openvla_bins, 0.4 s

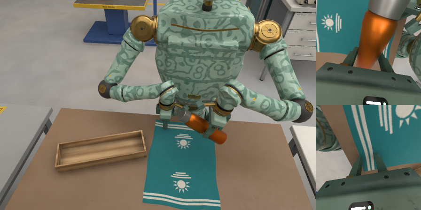R 38 87 1058, 0 70 71, -13 71 -69, 36. L 190 92 879, -26 63 73, 16 -72 67, 59. Base. Camera 1627, 0 -70 -71

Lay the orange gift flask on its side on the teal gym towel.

128 128 128 128 128 128 83 102 145 138 120 167 87 113 128 128 128
